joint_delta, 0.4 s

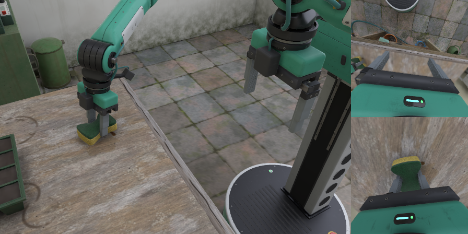R joints 89 24 -102 67 -91 68 -157, 763 -155 20, 17 6 -98, -35 94 -1, 42. L joints 109 46 -90 110 108 -99 65, 520 201 263, 0 0 -100, 0 100 0, 110. Torso joints 732. Camera 868 500 601, -35 -67 -65, -89 46 0

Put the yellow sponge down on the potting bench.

R500463498526488504563497 L500500500499500500499500
